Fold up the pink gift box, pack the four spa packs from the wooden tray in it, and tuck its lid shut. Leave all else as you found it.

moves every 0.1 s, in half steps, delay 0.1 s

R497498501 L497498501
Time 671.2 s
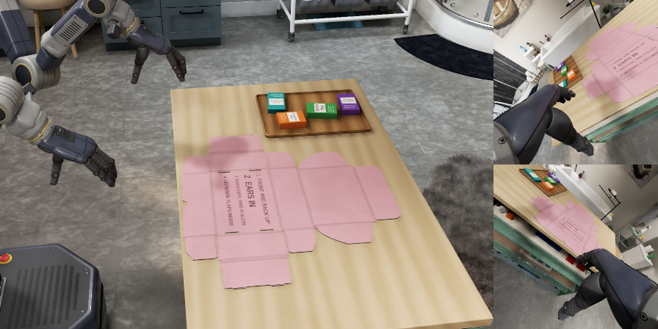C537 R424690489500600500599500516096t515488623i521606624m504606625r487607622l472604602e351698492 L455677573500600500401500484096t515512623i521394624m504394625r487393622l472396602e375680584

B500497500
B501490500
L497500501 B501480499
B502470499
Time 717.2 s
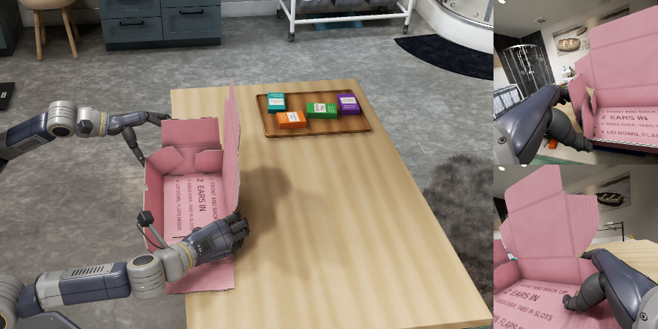C537 R496719485518550584590456506063t516510623i521587625m503588625r488590622l473579611e390726434 L458706541566574487432551447094t514508624i521400626m504399625r488398622l472399604e345728547

L525486495509494501500
L524488497510498499500t501499501i500499500
L521492497511500498500t502498501
Rt487495499 L516496498510500499500i500499500
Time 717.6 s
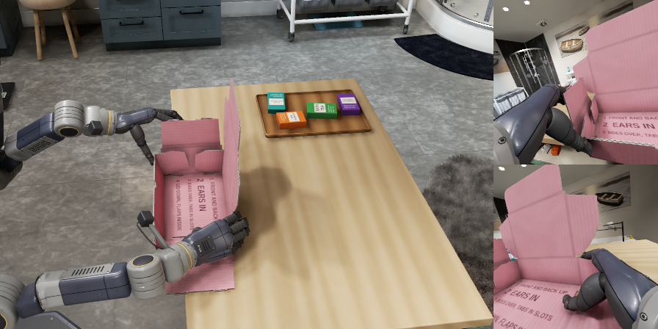C537 R496719485518550584590456506063t516510623i521587625m503588625r488590622l473579611e390726434 L463704540566575494433554449095t513510624i521400626m504399625r488398622l472399604e351729547

hold
L503500499501500498500t503497501
L502500501t503497501i500499500
Rt486494499 L502500501500500500500t503497501
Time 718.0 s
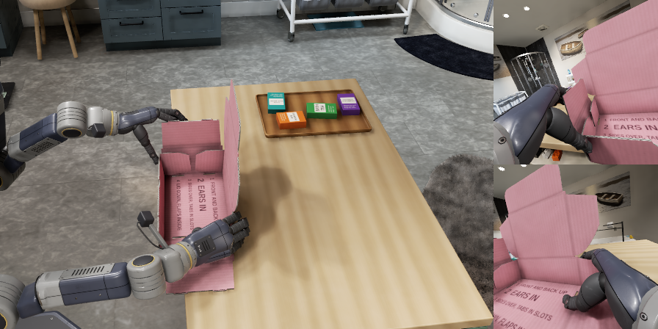C537 R496719485519550584590456506062t516510624i521587625m503588625r488590622l473579611e390726434 L464703540566575496434556451094t514508624i521399626m504399625r488398622l472399604e353729547

hold
Li500501500
Rt486493499 Lt501496501m500501500r500505500l500504502
Rt486492499 Lt501492502i500502501m500503501
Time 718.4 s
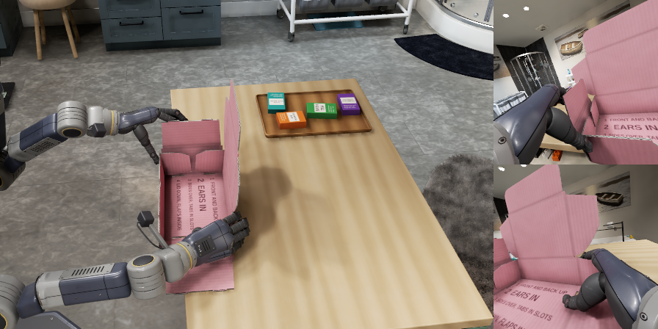C537 R496719485518550585590457506062t516510624i521587625m503588625r488590622l473579611e390726434 L464703540566575496433556451094t515508624i521399626m504399625r488399622l472399604e353729547

hold
Rt486491498 Lt501494501m500502500r500502500
Rt485490498i500498500 Lt501497500
Lt500499500i500499500
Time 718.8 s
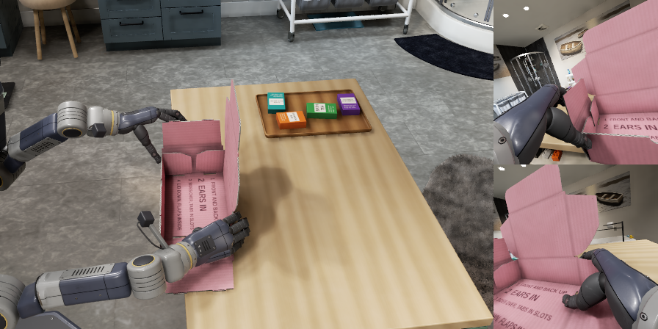C537 R497719485518550585590457506062t516510625i521586625m503588625r488590622l473579611e390725434 L464704540566575496433556451088t515504625i521400626m504402626r488404622l472403606e353729547

Rt485489498 L498500496504504493500t500496501i500501500
Rt485488497 L497502491513514484500
L494502487520520480500t501494501i500502500m500501500r500501500l500501501
Rt484487497i500499500 L493504486521522478500
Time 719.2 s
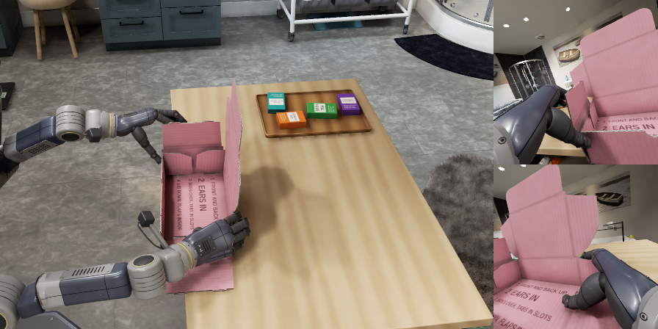C537 R497719485518550585590457506063t516510624i521586625m503588625r488590622l473579611e390725434 L464703539572569496435566462083t514501626i521405627m504402625r488404622l472403606e346728547

L495506485520524480500
L497506483518526483500
L499506487517526489500
Ri499499501 L500508488514528497500
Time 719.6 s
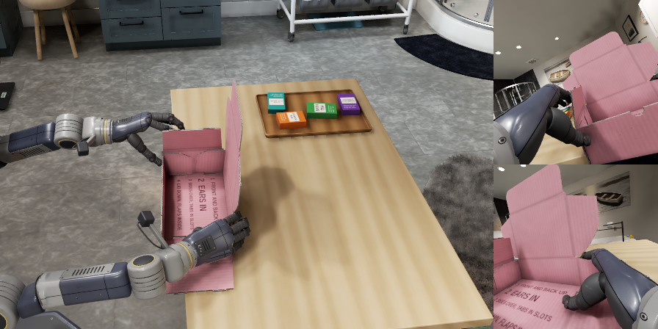C537 R497719485518550585590457506063t516509624i521586625m503588625r488590622l473579611e390725434 L463704535579561491438577484080t515499626i520406627m504403625r488405622l473405607e338727548

L502508489512530503500
Ri500499500 L503506488511530509500
L504508486510530514500
Rt485487497 L504508486510528518500
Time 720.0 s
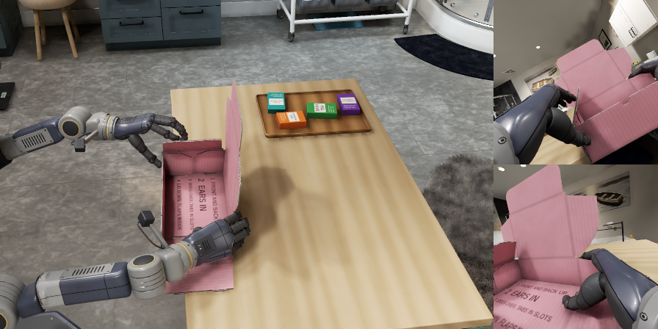C537 R497719485518550585590457506063t516509624i521587625m503588625r488590622l473579611e390725434 L464706533571567480432573504079t515498626i519405627m504403625r488405622l473405607e342728548

L506508487512526522500t500498500i501498499m500501500
Rt485487496 L507508490514520526500t500497500
L507508493517514528500t500496500i501499499m500502500
Rt485488497 L507508497521510530500t500496500i501499499m500502500r500501500l500499500e581496464
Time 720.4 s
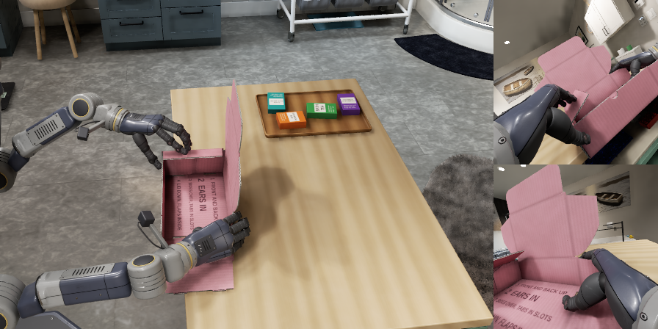C537 R497719485518550585590457506064t516509624i521587625m503588625r488590622l473579611e390725434 L464708531557579477423561519076t515496626i519407628m504404625r488405622l473405607e352729544

Rt485489497 L507508500521506530500t500495500i501500499m500502500
Rt485490497 L507510497519508529500t499500500i501497499r500502500l500501500
Rt486491497 L504508498520510525500t499503499i501496498
L502506497516516520500i501495498
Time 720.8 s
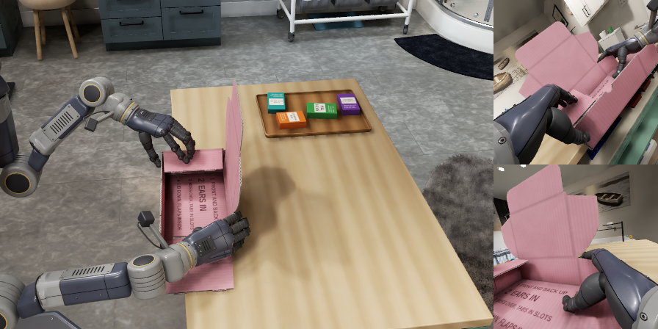C537 R497719485519550585590457506065t516508623i521588625m503588625r488590622l473579611e390725434 L465709531538592486414540532071t516494626i520409628m504406625r488406622l473406607e369727538

Ri499498501 L500506493513522516500t500501500i501497498
Rt485491498 L499506490510528514500t500497500i501498498m500502500r500501500l500501501
Rt485490498i499497501 L497506491510528511500t500495500i500499498
Ri500496500 L497506491512524510500t500494500i500501499m500503500
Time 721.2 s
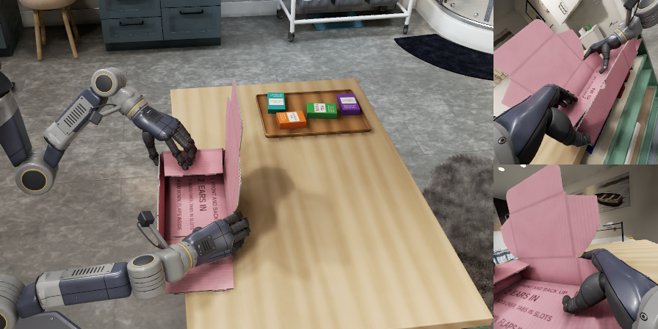C537 R497719485519550585590456506066t516508623i520589626m503588625r488590622l473579611e390726434 L464710530525596489418527550074t516496625i521408628m504405625r488407622l472406607e380724536

Rt485490497i500495500 L497506491514522512500t500492500i500502500m500505500r500502500l500502501
L498508492514520512500t500490500i500504500m500506500r500503500l500502501
Rt485489497 L498510492514518512500t500489499i500505499m500506500r500503500l500502501
L500510493517512511500t500489499i500505499m501506500r500503500l500502501
